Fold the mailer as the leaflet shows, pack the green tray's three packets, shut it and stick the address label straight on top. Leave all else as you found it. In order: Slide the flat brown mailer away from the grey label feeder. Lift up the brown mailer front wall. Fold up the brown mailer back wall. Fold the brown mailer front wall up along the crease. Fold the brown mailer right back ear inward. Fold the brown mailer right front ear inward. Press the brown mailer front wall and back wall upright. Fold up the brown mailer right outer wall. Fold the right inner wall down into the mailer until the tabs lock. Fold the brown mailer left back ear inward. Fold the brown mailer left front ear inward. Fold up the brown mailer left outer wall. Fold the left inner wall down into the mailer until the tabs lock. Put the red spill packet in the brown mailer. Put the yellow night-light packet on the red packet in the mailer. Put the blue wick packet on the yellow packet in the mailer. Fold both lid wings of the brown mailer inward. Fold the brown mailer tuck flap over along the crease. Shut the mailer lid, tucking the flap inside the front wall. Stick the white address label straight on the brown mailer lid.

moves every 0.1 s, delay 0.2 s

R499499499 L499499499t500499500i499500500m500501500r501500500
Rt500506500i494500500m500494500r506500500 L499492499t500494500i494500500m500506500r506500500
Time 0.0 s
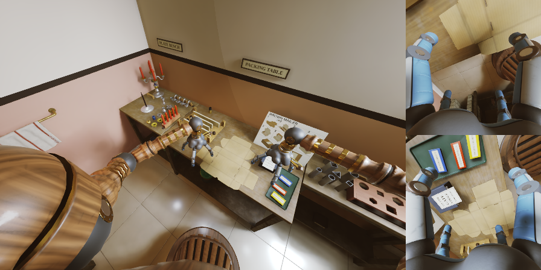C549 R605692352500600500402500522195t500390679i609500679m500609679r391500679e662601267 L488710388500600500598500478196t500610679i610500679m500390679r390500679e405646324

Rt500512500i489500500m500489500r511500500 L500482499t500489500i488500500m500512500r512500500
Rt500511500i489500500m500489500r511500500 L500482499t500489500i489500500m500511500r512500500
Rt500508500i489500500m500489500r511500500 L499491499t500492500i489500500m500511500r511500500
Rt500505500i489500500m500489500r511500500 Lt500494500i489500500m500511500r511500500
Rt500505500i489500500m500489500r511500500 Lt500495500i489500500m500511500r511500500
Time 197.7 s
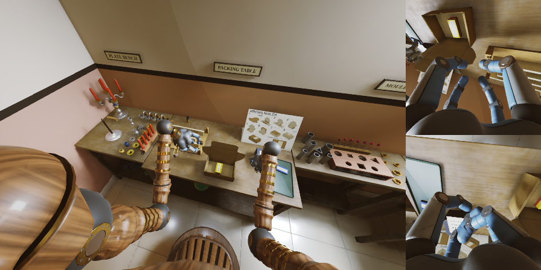C549 R598717356510599507446499584045t500483663i475500613m500547679r516500647e561678257 L484686384547585524425553461044t500532679i532500679m500469679r468500679e449679277

R530500507500518499500t500499501
R529500508500518500500t500500502
R530500509500518500500t500500502
R530500509500517499500t500499502
R529500508501517499500t500499502
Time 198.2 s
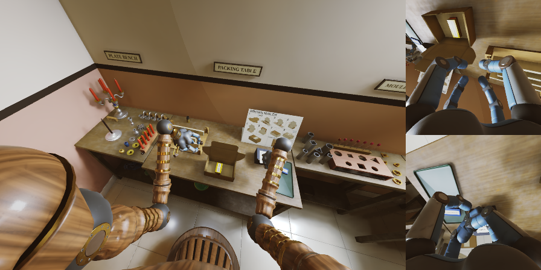C549 R616717361511599502479500598046t500482666i475500613m500547679r516500647e562673270 L484686384547585524425553461044t500532679i532500679m500469679r468500679e450679277

R529500508501518499500t500499500
R529500508500518499500
R529500509500517499500t500499499
R530500509501517499500
R530500508501518499500t500500499
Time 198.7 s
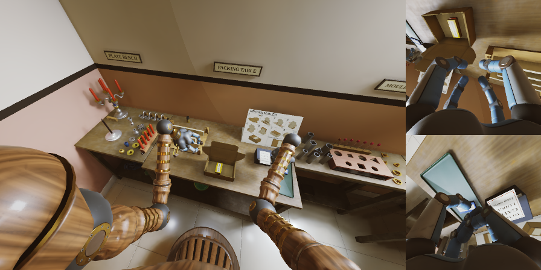C549 R632718366511599498512501599047t500480666i475500613m500547679r516500647e566666283 L484686384547585524425553461044t500532679i532500679m500469679r468500679e449679277

R529502508500518499500t500501499
R529506508500517499500t500501499
R527512507501516499500t500501499
R518523505501511499500t500501498
R507530502
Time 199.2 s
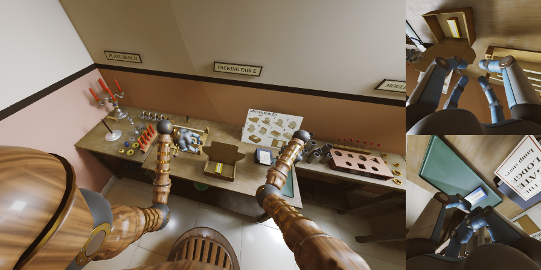C549 R648721371511599494545501590047t500481665i475500613m500547679r516500647e574657295 L483686384547585524425553461044t500532679i532500679m500469679r468500679e449679277

R501520499t500501499
R499506498501500500500
hold
hold
hold
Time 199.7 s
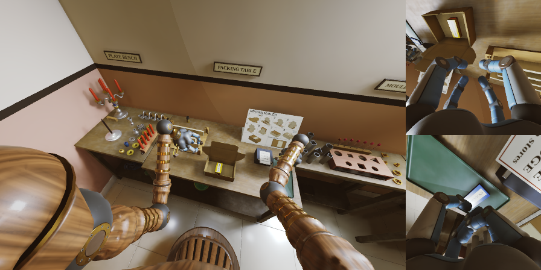C549 R650730372510599494548500588045t500482663i475500613m500547679r516500647e576656296 L483686384547585524425553461044t500532679i532500679m500469679r468500679e449679277

Rt500500501
hold
Rt500499501 L499499499
Rt500499502
hold
Rt500499502
Rt500499502
Rt500494501
Rt500491504
Rt500485509
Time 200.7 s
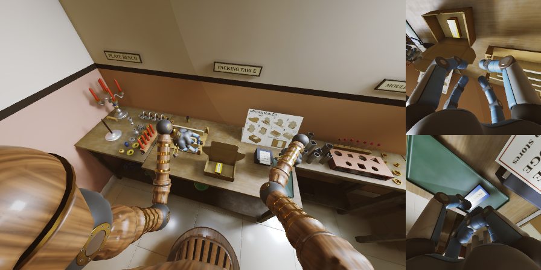C549 R650730372510599494548500588047t500480667i475500613m500547679r516500647e576656295 L483686384547585524425553461044t500532679i532500679m500469679r468500679e449679277

Rt500484508
Rt500484507
Rt500483506
Rt500482505
Rt500482504
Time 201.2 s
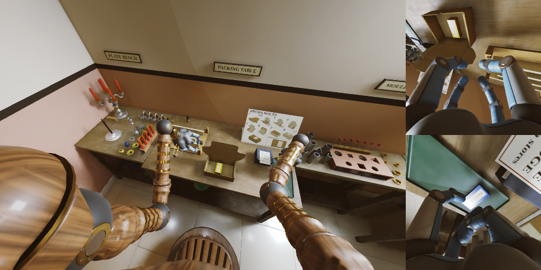C549 R650730372510599494548500588071t500457678i475500613m500547679r516500647e576656295 L483686384547585524425553461044t500532679i532500679m500469679r468500679e449679277

Rt500481503
Rt500481502
Rt500481500
Rt500485498
Rt500485498
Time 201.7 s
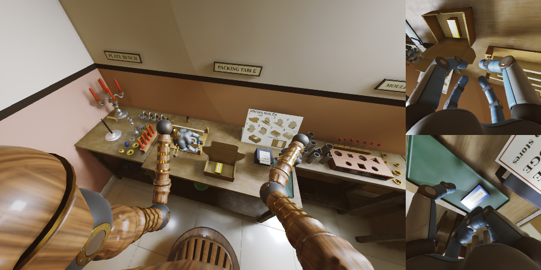C549 R650730372510599494548500588102t500426684i475500613m500547679r516500647e576656295 L483686384547585524425553461044t500532679i532500679m500469679r468500679e449679277

Rt500505499m500495500
Rt500517501
hold
Rt500517500
Rt500517499
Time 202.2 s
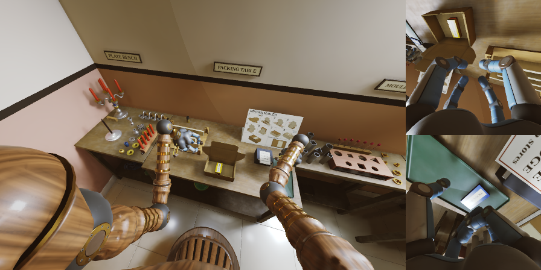C549 R650730372510599494548500588098t500426683i475500613m500543679r516500647e576656295 L483686384547585524425553461044t500532679i532500679m500469679r468500679e449679277

Rt500517498
Rt500516497
Rt500513497
hold
hold
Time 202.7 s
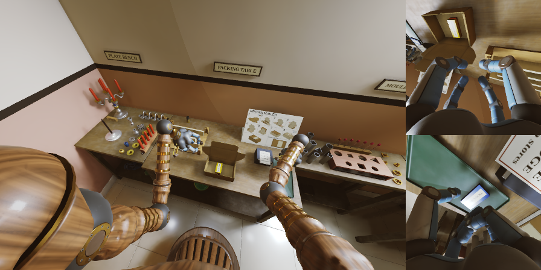C549 R650730372510599494548500588071t500452681i475500613m500542679r516500647e576656295 L483686384547585524425553461044t500532679i532500679m500469679r468500679e449679277

hold
R500509499
R501518499
R501520499e504496504
R500517500
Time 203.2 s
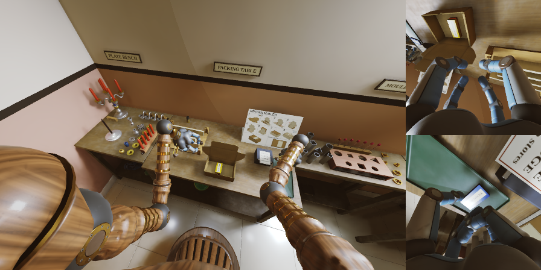C549 R650733372510599494548500588066t500457679i475500613m500542679r516500647e577656295 L483686384547585524425553461044t500532679i532500679m500469679r468500679e449679277

R499513500
R500509499
R500505499
hold
hold
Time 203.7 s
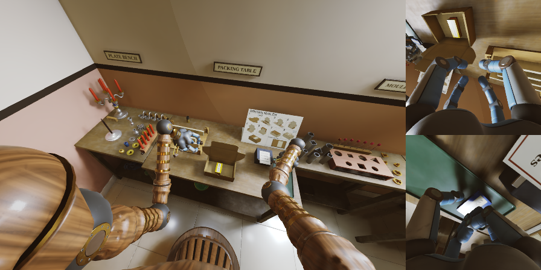C549 R651741372510599494548500588065t500457679i475500613m500542679r516500647e578655296 L483686384547585524425553461044t500532679i532500679m500469679r468500679e449679277

Rt500508500m500496501
Rt500503503
Rm500496501
Rm500496501
Rm500496501
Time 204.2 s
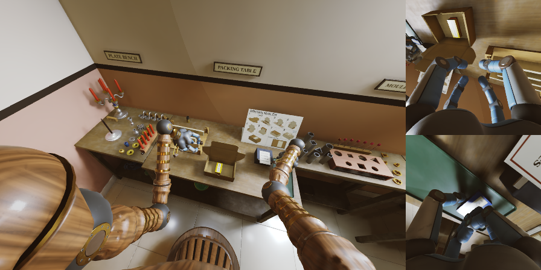C549 R651741373510599494548500588057t500462681i475500613m500539680r516500647e578655296 L483686384547585524425553461044t500532679i532500679m500469679r468500679e449679277

Rm500495500
Rm500494499
Rm500493498
Rm500494498
Rm500496499
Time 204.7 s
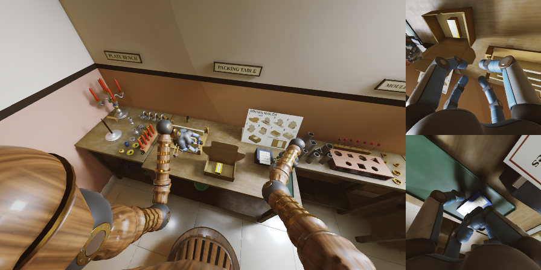C549 R651741373510599494548501588051t500461682i475500613m500531680r516500647e579655297 L483686384547585524425553461044t500532679i532500679m500469679r468500679e449679277

hold
hold
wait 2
R499501498
hold
hold
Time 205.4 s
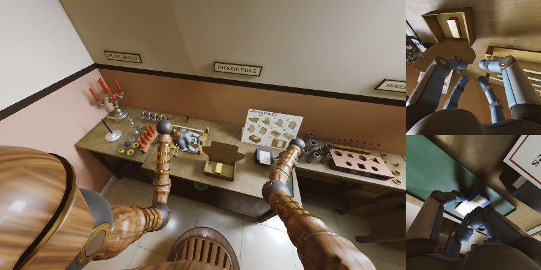C549 R651741373510599494548500588046t500462682i475500613m500528679r516500647e578655296 L483686384547585524425553461044t500532679i532500679m500469679r468500679e449679277

R500490499
R500478499
R499465499
R499460498
R499473499
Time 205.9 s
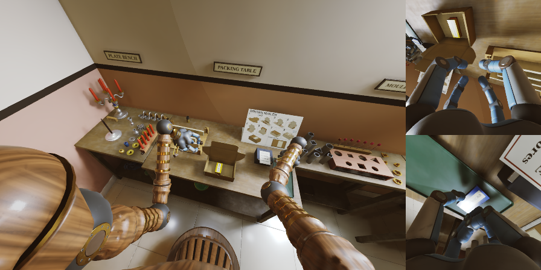C549 R651732372510599495548500588047t500461682i475500613m500528679r516500647e576656296 L483686384547585524425553461044t500532679i532500679m500469679r468500679e449679277

R500491499
R500499499
hold
Rt500494500m500504500
Rt500493500
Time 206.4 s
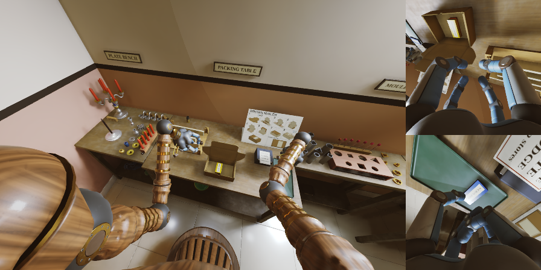C549 R651726372510599494548500588047t500461682i475500613m500528679r516500647e576655296 L483686384547585524425553461044t500532679i532500679m500469679r468500679e449679277

Rt500497499m500504500
Rt500501499m500504500
Rt500503498m500504499
Rt500503498m500504499
Rt500503498m500505500
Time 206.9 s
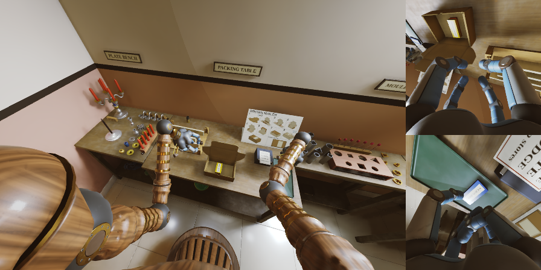C549 R651726372510599494548500588057t500457681i475500613m500533678r516500647e576655296 L483686384547585524425553461044t500532679i532500679m500469679r468500679e449679277

Rt500503498m500505501
Rt500503498
Rt500503498
Rt500503498
Rt500503498
Rt500503498
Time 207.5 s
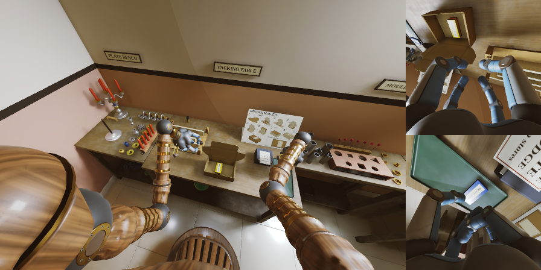C549 R651725372510599494548500588056t500464676i475500613m500539679r516500647e576655296 L483686384547585524425553461044t500532679i532500679m500469679r468500679e449679277

R499501498
R498513496
R496526495
R497529495
R498524497
R499518499
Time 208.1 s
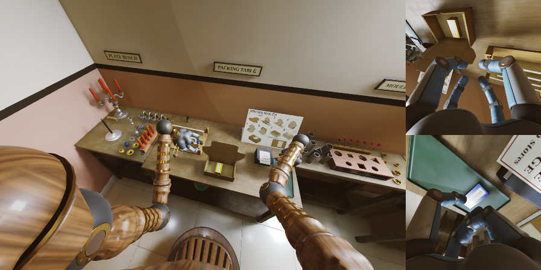C549 R650733371510599494548500588054t500466675i475500613m500539679r516500647e576657294 L483686384547585524425553461044t500532679i532500679m500469679r468500679e449679277

R499512500
R499505499
hold
hold
hold
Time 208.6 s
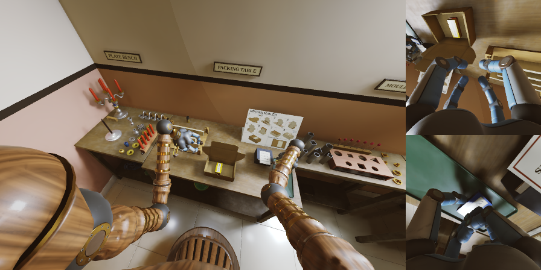C549 R650741371510599494548500588054t500466675i475500613m500539679r516500647e577657294 L483686384547585524425553461044t500532679i532500679m500469679r468500679e449679277

R499499499500499500500t500505502m500496501
Rt500504503
Rt500506501
Rt500508499m500496501
Rt500510497m500496500
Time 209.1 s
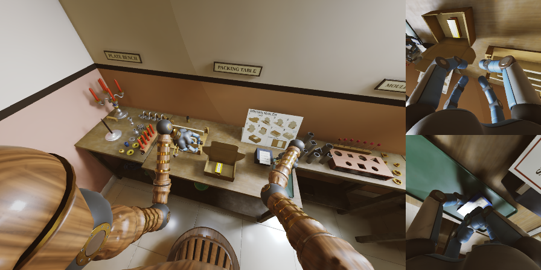C549 R649741371510599494547500588047t500470677i475500613m500536680r516500647e577657294 L483686384547585524425553461044t500532679i532500679m500469679r468500679e449679277

Rt500513495m500496501
Rt500513494
Rt500513494m500495500
Rt500506497
Rt500499499
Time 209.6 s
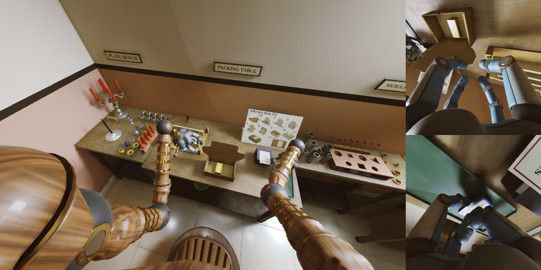C549 R650741371511599495547500588040t500479675i475500613m500539683r516500647e577657294 L483686384547585524425553461044t500532679i532500679m500469679r468500679e449679277

Rt500493501
R500502499
Rt500499500
hold
Rm500496499
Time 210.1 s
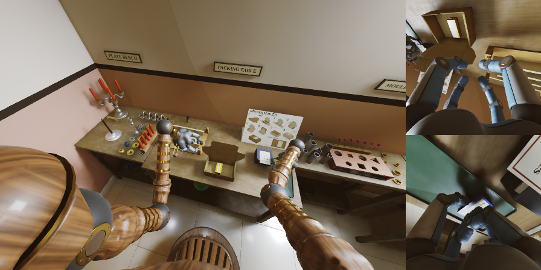C549 R650741371511599495547499588044t500473677i475500613m500536683r516500647e577657294 L483686384547585524425553461044t500532679i532500679m500469679r468500679e449679277

R499495498t500502499m500495499
R499485498
R500471499e495496506
R500460499m500495499
R499465499
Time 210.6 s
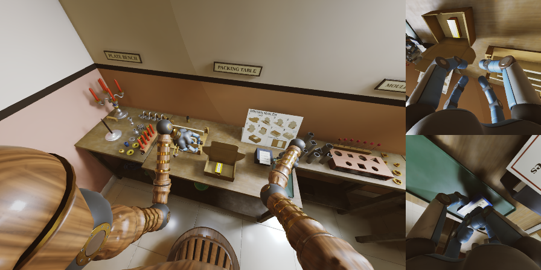C549 R649736371511599495547500588043t500473676i475500613m500535683r516500647e575657294 L483686384547585524425553461044t500532679i532500679m500469679r468500679e449679277

R499482499
Rm500495499
hold
hold
R494482497500497500500
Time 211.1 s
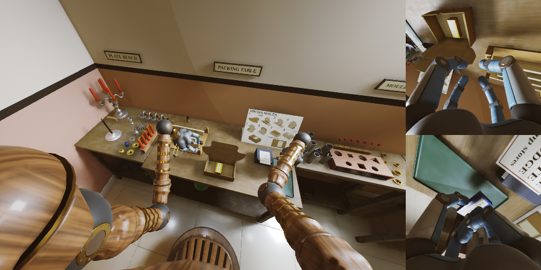C549 R650725371510599495547500588042t500473677i475500613m500535683r516500647e574657295 L483686384547585524425553461044t500532679i532500679m500469679r468500679e449679277

R486468495500492499500
R477475493500487499500
R470491490500483500500
R468498489499481501500
R468499490499481501500
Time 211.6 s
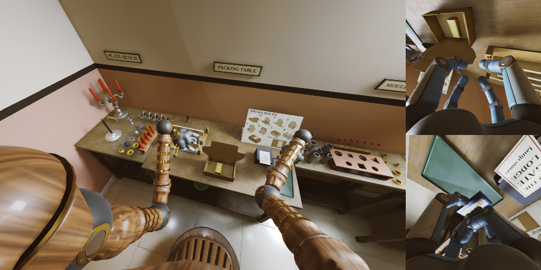C549 R643716369512599497534499594042t500473677i475500613m500535683r516500647e568662289 L483686384547585524425553461044t500532679i532500679m500469679r468500679e449679277

R468500490500481500500
R468500490500481500500
R469499489499482501500
R468499490500481501500
R468500490500481501500
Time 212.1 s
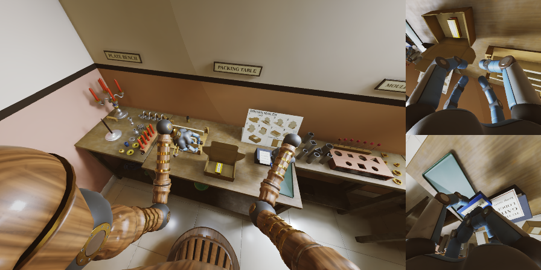C549 R625716364513599501498500600042t500473677i475500613m500535683r516500647e563670275 L483686384547585524425553461044t500532679i532500679m500469679r468500679e449679277

R469500489499482501500
R469499490500482501500
R469499491500481501500
R468499491500481500500
R466499492500481500500
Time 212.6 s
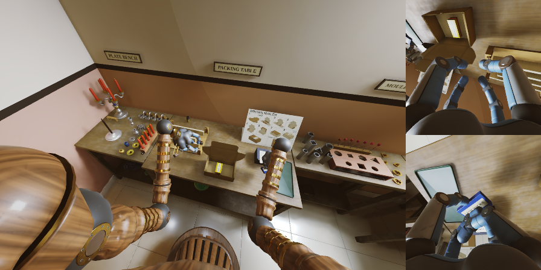C549 R608716358512599505463500593042t500473677i475500613m500535684r516500647e561676261 L483686384547585524425553461044t500532679i532500679m500469679r468500679e449679277

R463500495499482501500
R460500499499482501500
R456500504500481501500
R452499507500482501500
R450499511500483501500e488498504
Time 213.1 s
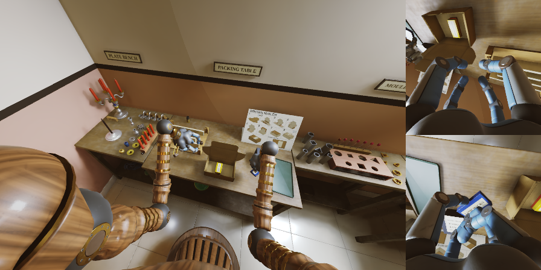C549 R587716356509599508433500574042t500473677i475500613m500535683r516500647e560679253 L483686384547585524425553461044t500532679i532500679m500469679r468500679e450679277

R450500513500483500500
R448500514500483500500
R449499514500484501500
R449500513500484501500
R451501513501484501500
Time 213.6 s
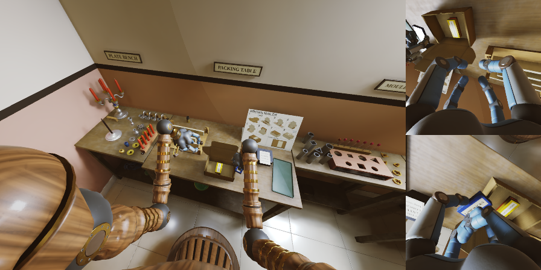C549 R559716363506599510412501548042t500473677i475500613m500535683r516500647e554677256 L484686384547585524425553461044t500532679i532500679m500469679r468500679e450679277

R455506513502486503500
R462513512502488505500
R473522509503493508500
R484528505504497510500
R494525502504499508500
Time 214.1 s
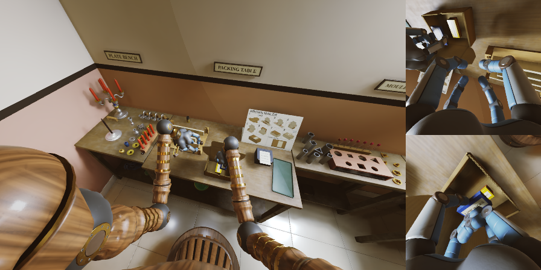C549 R534721370499599513403496523042t500473677i475500613m500535683r516500647e550676260 L484686384547585524425553461044t500532679i532500679m500469679r468500679e450679277

R500518500
R501514499
R501513498
R501507499
hold
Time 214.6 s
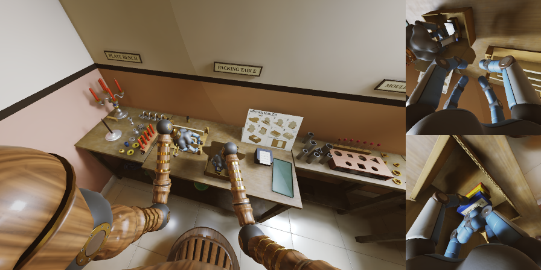C549 R530733371490598516403487521042t500473677i475500613m500535683r516500647e551677257 L484686384547585524425553461044t500532679i532500679m500469679r468500679e450679277

hold
hold
hold
R502500498 L501499499
hold
hold
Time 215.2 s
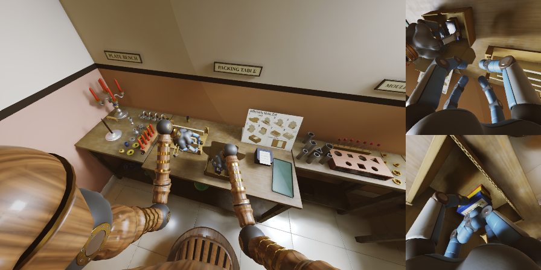C549 R531734371490598516403486521042t500473676i475500613m500535684r516500647e552677257 L484686384547585524425553461044t500532679i532500679m500469679r468500679e450679277

L501499498
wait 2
Rt500493500m500504499
hold
Rt500493500
Rt500494500m500504500
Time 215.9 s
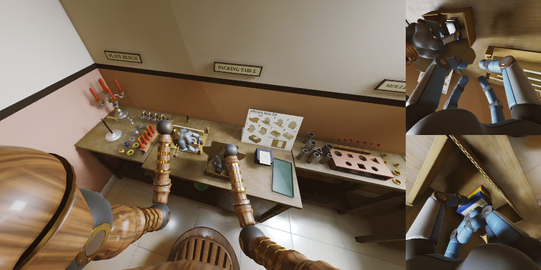C549 R531734371490598516403486521049t500468676i475500613m499537683r516500647e552677256 L484686384547585524425553461044t500532679i532500679m500469679r468500679e450679277

Rt500498499m500504499
Rt500501499m500504499
Rm500504499
hold
Rm501502499
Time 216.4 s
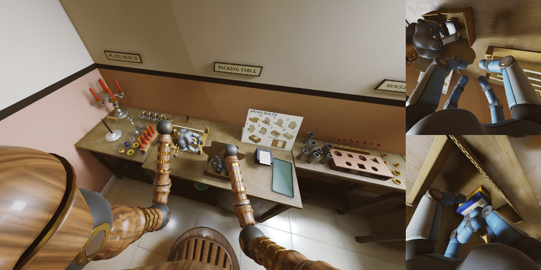C549 R531734371490598516403486521058t500465675i475500613m499543682r516500647e552677256 L484686384547585524425553461044t500532679i532500679m500469679r468500679e450679277

Rm501500499
Rm500499499
Rm500499498
R500498499t500499501m500499499
R501487499m500499499
R502475498500500499500
R505465492501501494500
R510461485503501489500
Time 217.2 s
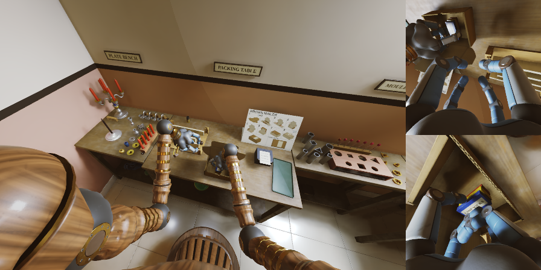C549 R531730371490598516403487521058t500465676i475500613m500542679r516500647e552677257 L484686384547585524425553461044t500532679i532500679m500469679r468500679e450679277

R521465481505501489500
R533472479506501492500
R541479478507500495500
R544482478508500497500
R544483480509497499500
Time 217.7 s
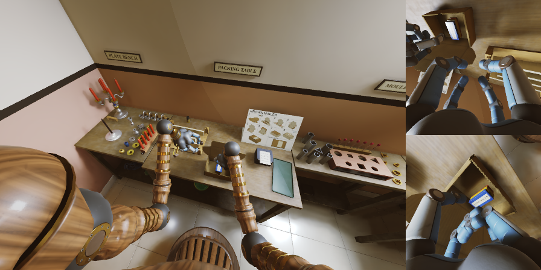C549 R543712363505597525403499523058t500464676i475500613m500542679r516500647e557680246 L484686384547585524425553461044t500532679i532500679m500469679r468500679e450679277

R542483483509494500500
R536484489508490501500
R527486495507486502500
R521488500507484503500
R518489501507484504500
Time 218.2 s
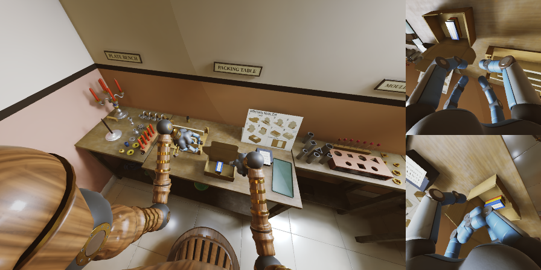C548 R564703356500591541401496510058t500464676i475500613m500542679r516500647e565682232 L484686384547585524425553461044t500532679i532500679m500469679r468500679e450679278

R516489502506484504500
R515489503506484504500
R513490504506484504500
R513491504505484504500
R513490504505484504500
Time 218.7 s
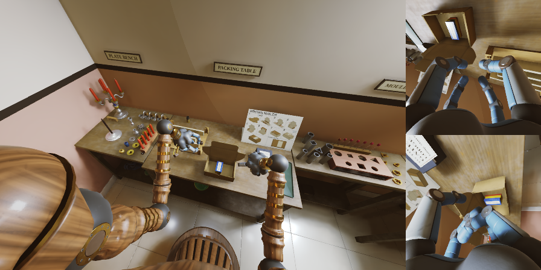C549 R573697358480585548403489478058t500464676i475500613m500542679r516500647e566682233 L484686384547585524425553461044t500532679i532500679m500469679r468500679e450679277

R513490504506484504500
R513490504506483504500
R514490503505483504500e499495531 L500499499
R514490504505484504500e499494534
R511491504505485504500e501493532
